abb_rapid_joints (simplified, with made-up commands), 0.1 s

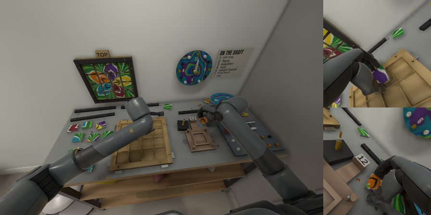R joints -3 43 0 119 40 -71 9, 525 -353 17, 1 1 -100, 98 17 1, 59, tips 17 9 124, 27 85 125, 6 85 125, -13 40 67. L joints 43 26 -56 108 18 -89 65, 557 -19 51, 0 1 -100, -100 9 0, 44, tips 16 -16 124, 26 -77 125, 6 -77 124, -14 -43 56. Torso joints 589. Base. Camera 130 -17 548, 71 -15 -69, -21 -98 0
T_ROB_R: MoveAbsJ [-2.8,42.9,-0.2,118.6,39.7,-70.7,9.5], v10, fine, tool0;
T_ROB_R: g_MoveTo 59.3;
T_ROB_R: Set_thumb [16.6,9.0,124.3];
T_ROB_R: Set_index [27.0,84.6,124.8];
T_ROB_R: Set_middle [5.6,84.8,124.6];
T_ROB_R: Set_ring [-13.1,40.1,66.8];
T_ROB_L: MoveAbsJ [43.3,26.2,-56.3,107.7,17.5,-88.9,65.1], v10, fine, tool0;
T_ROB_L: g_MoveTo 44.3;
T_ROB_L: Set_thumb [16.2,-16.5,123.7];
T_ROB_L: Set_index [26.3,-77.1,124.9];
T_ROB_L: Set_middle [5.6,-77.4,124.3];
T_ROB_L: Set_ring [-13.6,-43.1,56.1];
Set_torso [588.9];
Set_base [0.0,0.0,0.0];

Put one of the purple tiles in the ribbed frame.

T_ROB_R: MoveAbsJ [-3.2,42.6,-0.3,118.3,39.5,-69.9,9.2], v30, fine, tool0;
T_ROB_R: g_MoveTo 56.9;
T_ROB_R: Set_thumb [16.6,11.0,123.3];
T_ROB_R: Set_index [26.9,85.1,124.8];
T_ROB_R: Set_middle [5.6,85.2,124.6];
T_ROB_R: Set_ring [-13.1,40.1,66.1];
T_ROB_L: MoveAbsJ [43.3,26.2,-56.3,107.5,17.6,-88.7,64.9], v10, fine, tool0;
T_ROB_L: g_MoveTo 29.5;
T_ROB_L: Set_thumb [17.0,-26.7,122.5];
T_ROB_L: Set_index [26.3,-72.1,124.0];
T_ROB_L: Set_middle [5.6,-73.2,123.4];
T_ROB_L: Set_ring [-13.4,-43.2,56.2];
